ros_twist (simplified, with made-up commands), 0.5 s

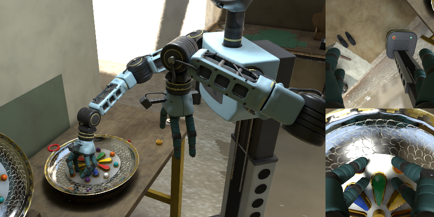R 616 -45 85, 27 32 -91, 76 -65 0, 34, tips 18 -25 131, 19 25 131, -19 26 131, -19 -26 131. L 353 325 457, 0 0 -100, 0 -100 0, 112, tips 19 66 131, 19 -66 131, -19 -66 131, -19 66 131. Base. Camera 567 944 919, -24 -83 -50, -96 27 1

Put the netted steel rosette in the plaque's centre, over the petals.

right_twist: {linear: {x: -0.025, y: -0.021, z: 0.055}, angular: {x: -0.02, y: 0.02, z: 0.00}}
right_gripper: {position: 0.025}
right_thumb: {thumb_x: 0.000, thumb_y: 0.005, thumb_z: 0.000}
right_index: {index_x: 0.000, index_y: -0.007, index_z: 0.000}
right_middle: {middle_x: 0.000, middle_y: -0.005, middle_z: -0.001}
right_ring: {ring_x: 0.000, ring_y: 0.006, ring_z: -0.001}
left_twist: {linear: {x: 0.000, y: 0.000, z: 0.000}, angular: {x: 0.00, y: 0.00, z: 0.00}}
left_gripper: {position: 0.112}
left_thumb: {thumb_x: 0.000, thumb_y: 0.000, thumb_z: 0.000}
left_index: {index_x: 0.000, index_y: 0.000, index_z: 0.000}
left_middle: {middle_x: 0.000, middle_y: 0.000, middle_z: 0.000}
left_ring: {ring_x: 0.000, ring_y: 0.000, ring_z: 0.000}
cmd_vel: {linear: {x: 0.000, y: 0.000}, angular: {z: 0.000}}
